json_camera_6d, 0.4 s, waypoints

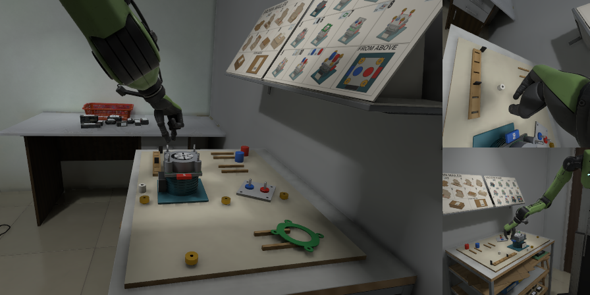R -160 -32 862, 15 98 16, 40 -21 89, 5, tips 15 32 124, 15 61 125, 6 43 74, -10 40 66. Base. Camera 1193, 7 -95 -30
{"arm": {"position": [-0.160, -0.032, 0.862], "rotation": [-0.905, 0.069, 0.420, 0.399, -0.207, 0.893], "gripper": 0.005, "thumb": [0.015, 0.032, 0.124], "index": [0.015, 0.061, 0.125], "middle": [0.006, 0.043, 0.074], "ring": [-0.010, 0.040, 0.066]}, "base": [0.000, 0.000, 0.000]}

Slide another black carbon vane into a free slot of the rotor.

{"arm": {"position": [-0.213, 0.000, 0.918], "rotation": [-0.966, 0.258, 0.024, -0.053, -0.290, 0.955], "gripper": 0.006, "thumb": [0.015, 0.032, 0.124], "index": [0.015, 0.061, 0.125], "middle": [0.006, 0.044, 0.074], "ring": [-0.010, 0.040, 0.066]}, "base": [0.000, 0.000, 0.000]}
